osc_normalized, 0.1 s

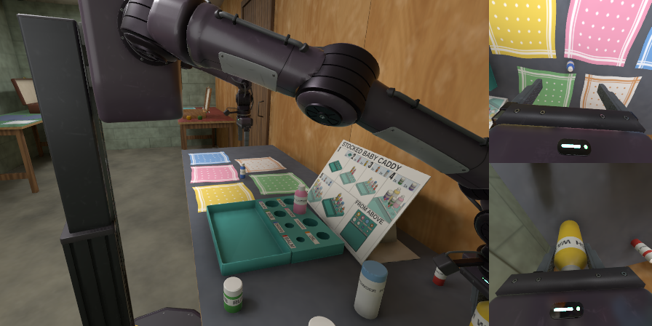R 542 -607 87, 17 -9 -98, 48 88 0, 52. L 532 399 202, 0 0 -100, 19 98 0, 110. Base. Camera 2 -699 493, 42 85 -32, 90 -44 1

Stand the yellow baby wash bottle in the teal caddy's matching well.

[0.000, 0.003, 0.019, 0.000, 0.000, 0.000, 0.15, 0.000, 0.000, 0.000, 0.000, 0.000, 0.000, -1.00, 0.000, 0.000, 0.000]
